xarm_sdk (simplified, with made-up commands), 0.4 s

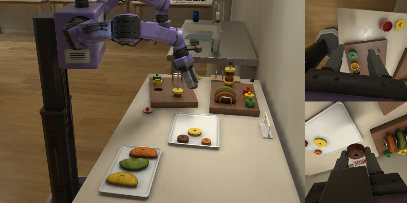R 539 -217 156, 38 -19 -90, 45 89 0, 42. L 426 276 217, 1 4 -100, 95 -30 0, 56. Base. Camera 339 -1600 649, 2 92 -39, 100 -2 1
right.set_servo_cartesian([538.7, -216.8, 156.0, 179.8, 25.3, 153.0])
right.set_gripper_position(378)
left.set_servo_cartesian([425.9, 276.2, 216.6, -179.9, -2.6, 72.6])
left.set_gripper_position(506)
base.move(0.0, 0.0, 0.0)

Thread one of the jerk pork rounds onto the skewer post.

right.set_servo_cartesian([504.6, -99.4, 195.2, 180.1, 25.0, 151.7])
right.set_gripper_position(368)
left.set_servo_cartesian([425.8, 276.5, 216.6, -179.9, -2.5, 72.6])
base.move(0.2, 0.0, 0.0)
